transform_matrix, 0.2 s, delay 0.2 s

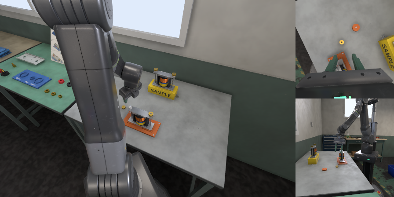R 430 -191 936, 31 4 -95, 32 -94 6, 47. Base. Head -27 47. Camera -98 -37 1508, 61 -31 -73, -45 -89 0
matrix: 0.894 0.321 0.313 0.430 0.325 -0.945 0.041 -0.191 0.309 0.065 -0.949 0.936; gripper: 0.047
base: 0.000 0.000 0.000
head: -0.470 0.815

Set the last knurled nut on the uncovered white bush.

matrix: 0.739 0.547 0.393 0.478 0.526 -0.833 0.171 -0.171 0.421 0.080 -0.904 0.881
head: -0.467 0.814
